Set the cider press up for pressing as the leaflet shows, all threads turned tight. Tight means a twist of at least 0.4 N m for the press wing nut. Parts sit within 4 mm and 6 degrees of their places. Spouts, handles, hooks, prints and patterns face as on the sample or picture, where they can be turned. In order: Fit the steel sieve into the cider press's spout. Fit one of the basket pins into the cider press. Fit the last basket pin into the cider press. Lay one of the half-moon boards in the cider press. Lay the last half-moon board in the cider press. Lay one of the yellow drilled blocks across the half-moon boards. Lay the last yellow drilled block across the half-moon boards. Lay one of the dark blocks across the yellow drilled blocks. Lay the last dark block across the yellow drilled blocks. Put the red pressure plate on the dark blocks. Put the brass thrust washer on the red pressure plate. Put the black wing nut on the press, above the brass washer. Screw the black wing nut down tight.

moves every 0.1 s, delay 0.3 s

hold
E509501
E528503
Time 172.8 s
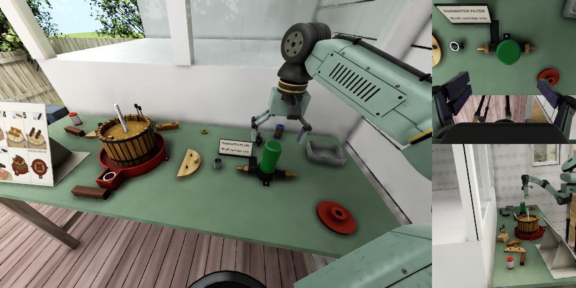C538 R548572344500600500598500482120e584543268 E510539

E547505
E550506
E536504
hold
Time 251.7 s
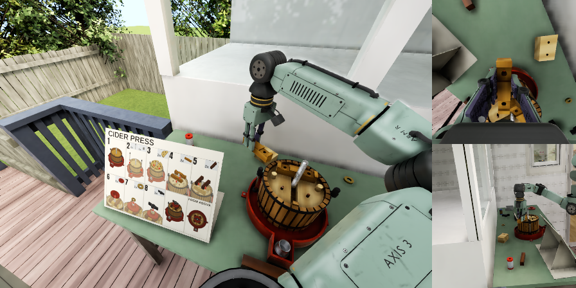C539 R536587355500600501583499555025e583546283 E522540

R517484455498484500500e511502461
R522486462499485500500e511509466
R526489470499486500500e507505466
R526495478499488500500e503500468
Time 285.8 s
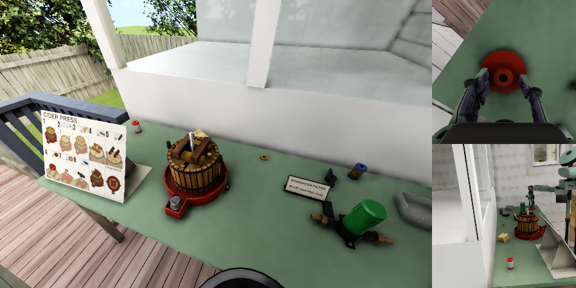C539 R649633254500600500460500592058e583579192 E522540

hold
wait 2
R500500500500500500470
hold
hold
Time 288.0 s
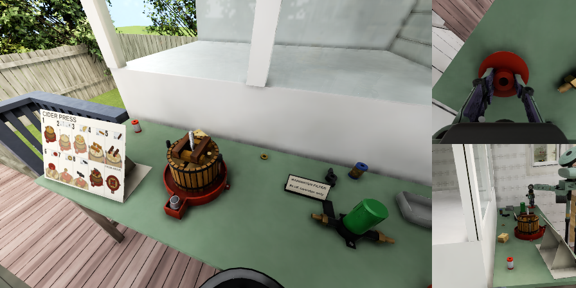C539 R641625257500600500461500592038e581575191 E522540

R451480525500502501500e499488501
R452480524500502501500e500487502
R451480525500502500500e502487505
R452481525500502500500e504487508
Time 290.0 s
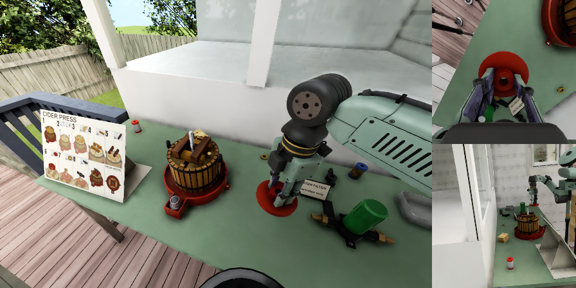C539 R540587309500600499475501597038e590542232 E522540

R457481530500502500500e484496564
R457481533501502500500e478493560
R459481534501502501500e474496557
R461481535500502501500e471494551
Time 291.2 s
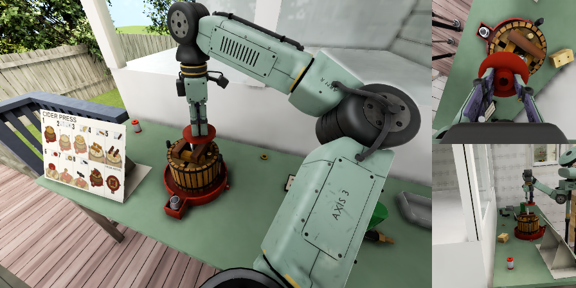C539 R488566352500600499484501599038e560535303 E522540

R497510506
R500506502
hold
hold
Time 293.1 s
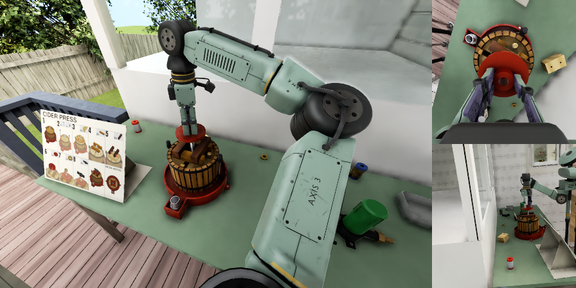C539 R481574361500600500485500599038e552537311 E522540

R500514499e504506501
R501508500e503504500
R500502500
hold
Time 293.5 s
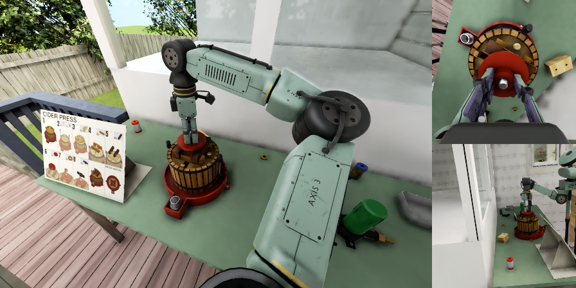C539 R481583361500600500485500599038e554541312 E522540

hold
hold
R500500500500500500516
hold
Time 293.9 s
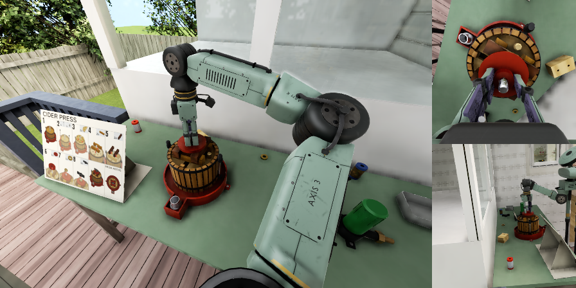C539 R481585361500600500485500599038e555542312 E522540

hold
hold
hold
hold
hold
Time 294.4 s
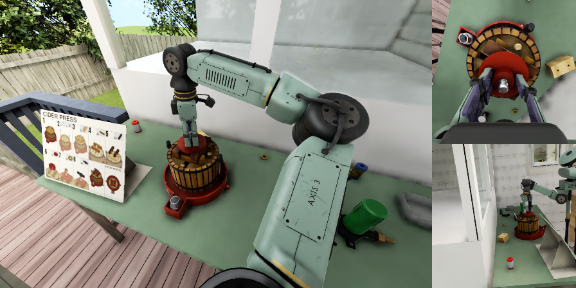C539 R481585361500600500485500599050e555542312 E522540

hold
R500495500
R500488500
R500479500
R501475500e496489496
R506478501e498489495
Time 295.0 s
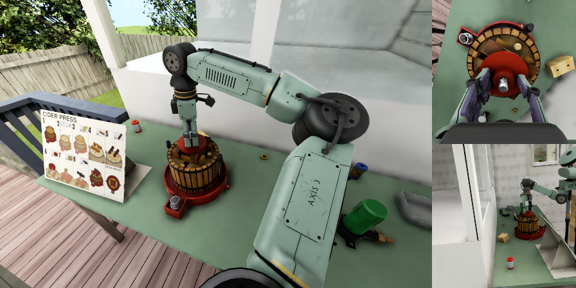C539 R481584361500600500485500599054e554542312 E522540

R512485504
R521497508
R529510511
R537520514
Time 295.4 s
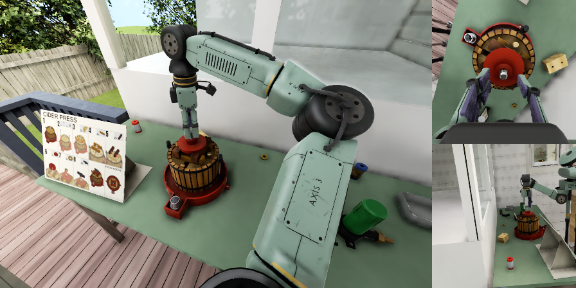C539 R483575361500600500485500599054e553538311 E522540

R542526516e524516490
R544530517e524516489
R544530516e522517490
R543530516
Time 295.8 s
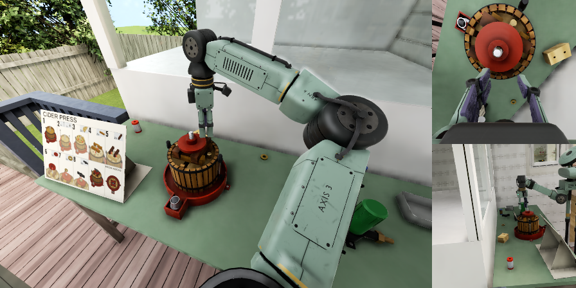C539 R498581367500600500485500599054e562543308 E522540

R544531516
R543531517
R543530517e515517491
R544530516e513516492
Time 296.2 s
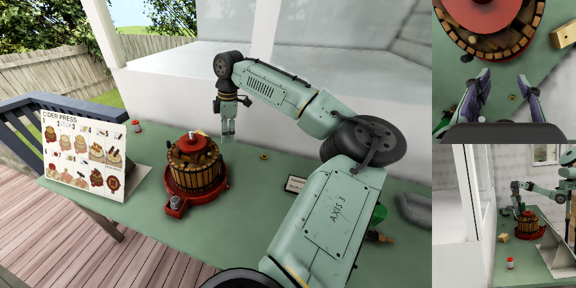C539 R514592373500600500485500599054e568549305 E522540

R544530516e511517494
R543531516e509518496
R544531517e507517497
R543530516501500500500e506516498
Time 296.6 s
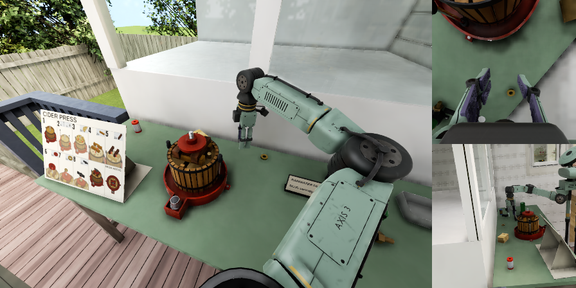C539 R533605380500600500485500599054e575557302 E522540

R541529515
R538526514
R530521512
R520514509
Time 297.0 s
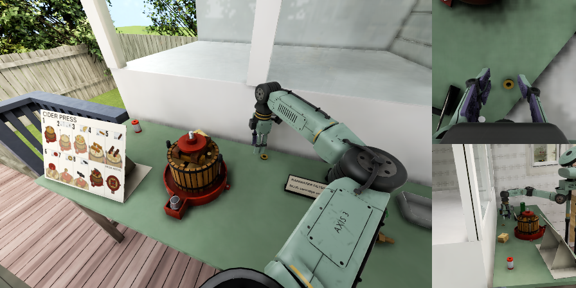C539 R554620388500600500485500599054e578567301 E522540

R513509505
R506504502
R502501501
R500500500
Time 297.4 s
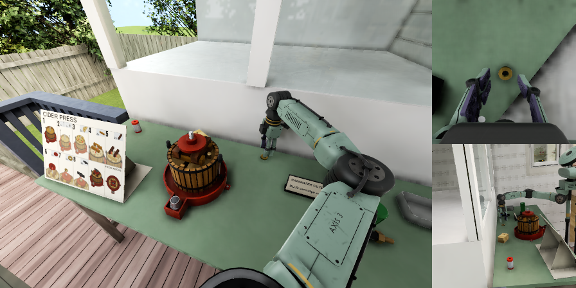C539 R563627391500600500485500599054e578571302 E522540

hold
R500501500
R500506501
R500512502
R500518502
R500521501e500508502
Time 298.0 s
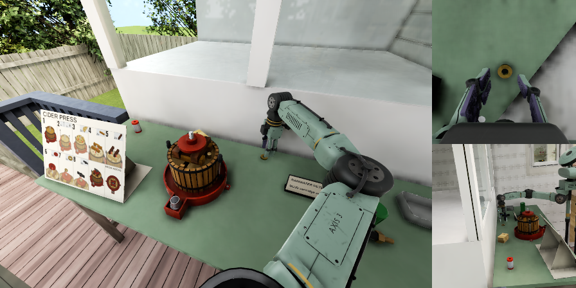C539 R564627392500600500485500599054e578571302 E522540

R500517501e500506501
R500512500e500503501
R500506500e500501501
Re501501499
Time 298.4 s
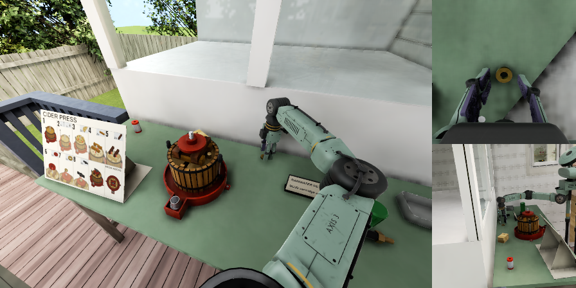C539 R564635392500600500485500599054e578575303 E522540

hold
hold
R500501500
hold
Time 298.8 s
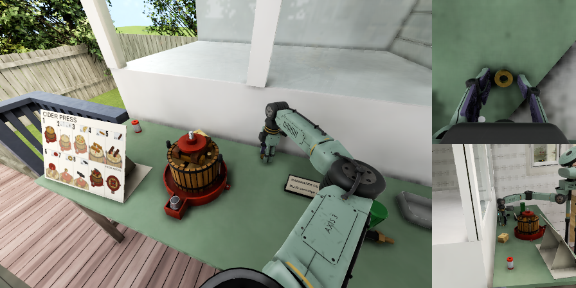C539 R564638392500600500485500599054e578576303 E522540

hold
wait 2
R500500500500500500470
hold
hold
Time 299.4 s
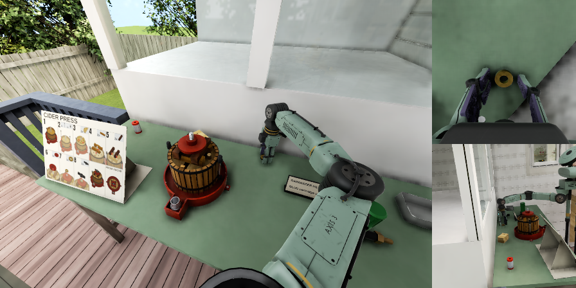C539 R564639392500600500485500599054e578577303 E522540

hold
hold
hold
hold
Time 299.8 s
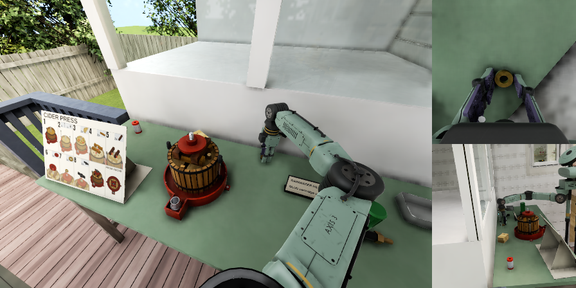C539 R564639392500600500485500599036e578577303 E522540

hold
hold
hold
R500495500
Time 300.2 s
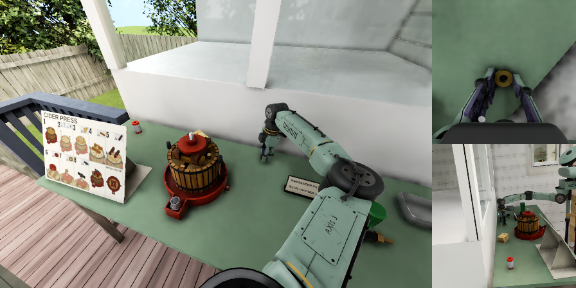C539 R564639392500600500485500599033e578577303 E522540

R499490500
R495483498
R489478496
R480472492
R471468489e500483498
R465467487e499480497
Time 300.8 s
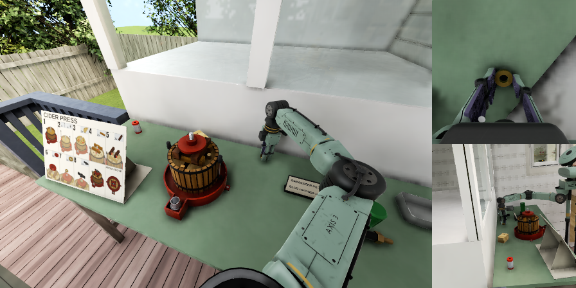C539 R563635392500600500485500599033e578575303 E522540

R462468486e497480499
R460469485
R459468484
R460468485
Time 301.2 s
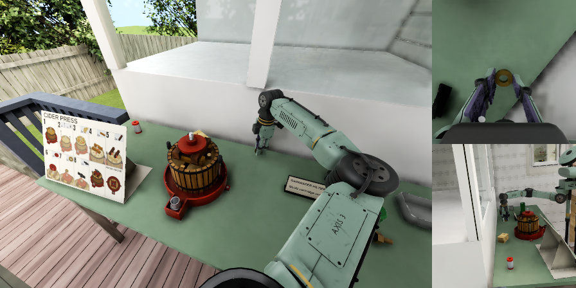C539 R550620387501600501485499599033e578566301 E522540

R460469485e491481504
R459469485
R461469485
R460468485
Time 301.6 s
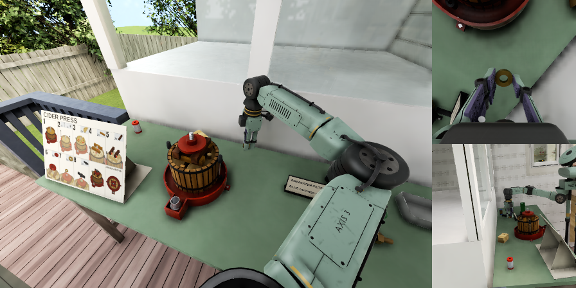C539 R533607381500600501485499599033e575559302 E522540

R461469485e484480507
R459469485e482478507
R460469485
R460469485
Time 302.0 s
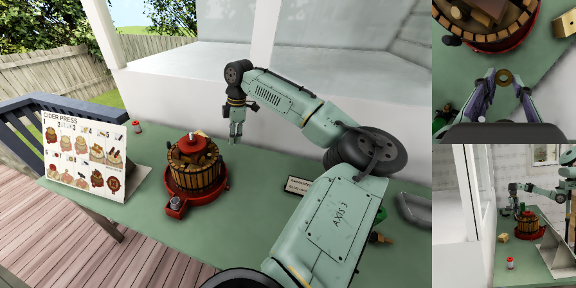C539 R518595375500600501485500599033e571554304 E522540

R460469485
R462472485e477481507
R462476486e477482506
R469485488e482488506
